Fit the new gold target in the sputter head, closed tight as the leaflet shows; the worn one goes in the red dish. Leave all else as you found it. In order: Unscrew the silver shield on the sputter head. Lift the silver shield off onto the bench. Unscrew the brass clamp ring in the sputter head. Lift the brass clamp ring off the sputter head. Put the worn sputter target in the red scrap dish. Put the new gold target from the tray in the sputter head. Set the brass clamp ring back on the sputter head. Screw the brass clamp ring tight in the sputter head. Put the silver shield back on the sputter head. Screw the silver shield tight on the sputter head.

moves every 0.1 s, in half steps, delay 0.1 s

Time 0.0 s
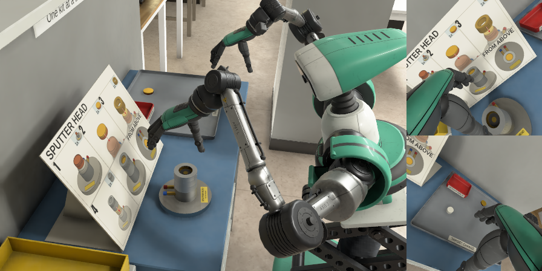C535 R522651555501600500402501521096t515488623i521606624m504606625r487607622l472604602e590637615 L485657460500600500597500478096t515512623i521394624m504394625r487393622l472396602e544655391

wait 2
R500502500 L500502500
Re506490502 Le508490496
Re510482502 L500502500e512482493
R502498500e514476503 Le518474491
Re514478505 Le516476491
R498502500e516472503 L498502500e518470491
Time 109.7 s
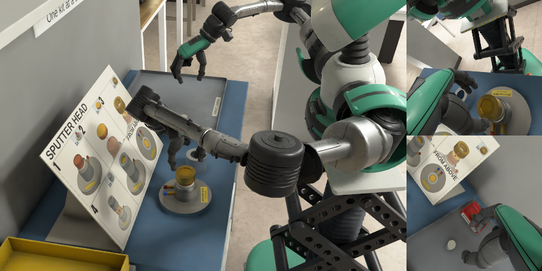C535 R490658548499600500403499474046t515517625i524577625m507577625r490541566l479539560e573619615 L492669462500600500429500429066t516494625i524411626m505413626r490458559l478460554e535616391

L514502552502398500500m501499500r500499504l501502503e544484451
L514500552502398500500r500499503e542478458
L513500550502402502500r500500502l501501502e537472471
L513500550502408502500l500500501e529444491
L512502544502416502500r500501501l500499501e521430510
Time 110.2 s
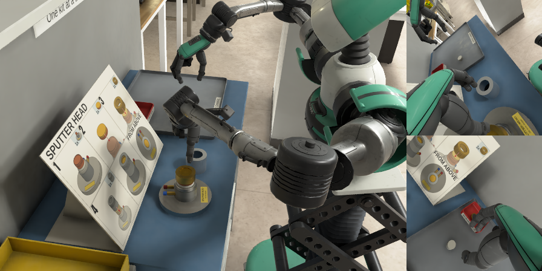C535 R490658548499600500403499474046t515517625i524577625m507577625r490541566l479539560e573619615 L495669474500600499510499400070t515496624i524411626m506411625r490459565l479462558e544608383

L511500541502426502500e514422526
L510502537502432502500r500500501l500499501
L508506535500434502500e496438546
L509518533500436500500l500500501e479476542
L507524533500436500500e461512535
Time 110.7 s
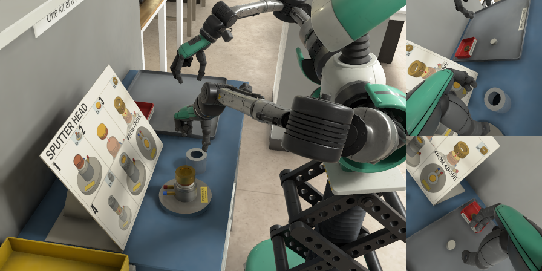C535 R490658548499600500403499474046t515517625i524577625m507577625r490541566l479539560e573619615 L497671484500600499567499426070t515496624i524411626m506411625r490460566l479461559e543593393

L506536527500446502500e452540531
L502554518502462502500e456546524
L502552510502480502500
L501528504500492500500
hold
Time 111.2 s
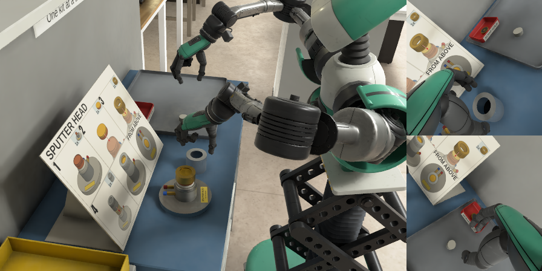C535 R490658548500600500403499474046t515517625i524577625m507577625r490541566l479539560e573620615 L498681489500600500588500453070t515496624i524411626m506411625r490460566l478461560e534601399

hold
hold
L497520497t500499500
L495538495t500492500i500503500m500504500r500500499l500500499
L497542495t500498500i500501500m500502500r500501500l501500500
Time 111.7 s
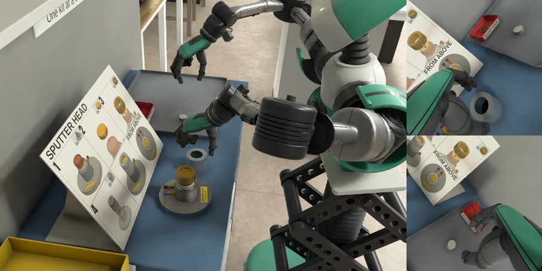C535 R490658548499600500403499474046t515517625i524577625m507577625r490541566l479539560e573620615 L498685489500600500588500453067t515494624i524412626m506412625r490460566l478461559e533603399

L500532498t500496500i500502500m500503500r500500499
L500518500t500487499i500507500m500507499r500500498l500499499
L500508500t500496500i500504500m500505500r500500501l500500501
Lt500501500i500508500m500505500r500500501l500500501
Lt500493500i500503500l501500500
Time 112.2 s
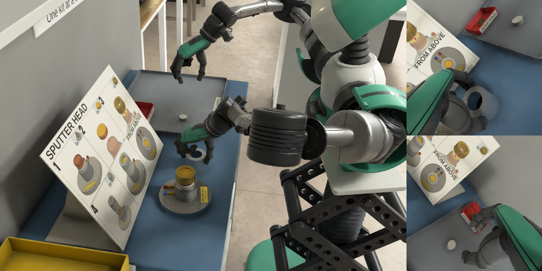C535 R490658548499600500403499474046t515517625i524577625m507577625r490541566l479539560e573620615 L497690488500600500588500453056t515488624i524417626m506418625r490460566l479461560e532606399

Lt501480497i499507499m500508498r500500497l500500497
Lt502468493i499511498m500511497l501500497
Lm500512497r500500497
Lt502470493i499515498m500515497r500500497l501500497
L500496502500498500500
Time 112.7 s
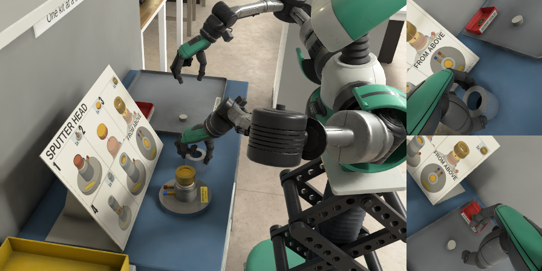C535 R490658548499600500403499474046t515517625i524577625m507577625r490541566l479539560e573620615 L498690488500600500588500453052t515484624i524417625m506418625r490460563l479461557e532606399

L500478502500490500500t502471493i498516498r500500497
L502454500500480502500r500500497l500500498e508472506
L502426500500468502500e513454511
L502406500500458500500e515448519
L500398492500442498500r500499498l500499498e515446523
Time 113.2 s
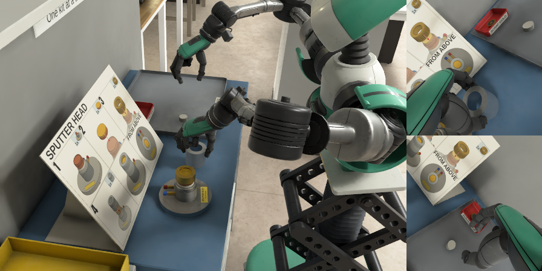C535 R490658548499600500403499474046t515517625i524577625m507577625r490541566l479539560e573619615 L498679488499600500595501469052t515485624i524418625m506418625r491460559l479461553e534598401

L498404480500426498500e514446534
L492434465500412498500e507456539
L489466451500402500500r499499499l500499499e500470543
L487490441500398500500e493484541
L485500436500398498500e489494535
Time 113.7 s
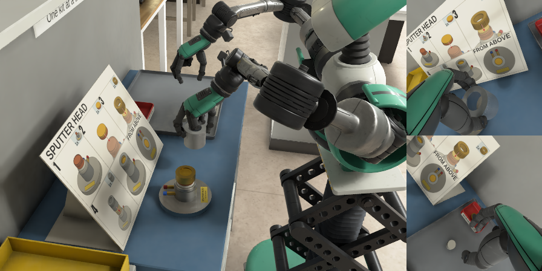C535 R490658548499600500403499474046t515517625i524577625m507577625r490541566l479539560e573620615 L496663480499600501591500540052t515485624i524417625m506418625r490459557l479459551e535589410

L485502436500398498500t503471493r500498499l500499500e488502527
L487504435498396498500e486508522
L487506435498398498500e488508519
L485504436500400498500e496496519
L488504445500412498500e499496513
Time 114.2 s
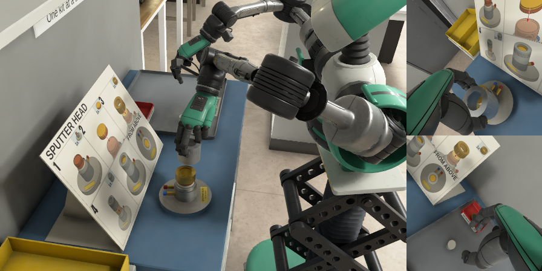C535 R490658548499600500403499474046t515517625i524577625m507577625r490541566l479539560e573619615 L493663464500600500525500597052t516485624i524417625m506418625r490457556l478458551e533590415

L490500457500430500500e495504507
L494502475500460500500
L497500488
L500500498498498498500
hold
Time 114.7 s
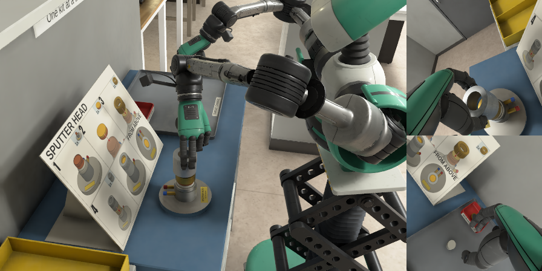C535 R490658548499600500403499474046t515517625i524577625m507577625r490541566l479539560e573620615 L491664456500600500483500599052t516485624i524417625m506418625r490457556l478458551e532590416

hold
L502498500
hold
L502500500
L503504503
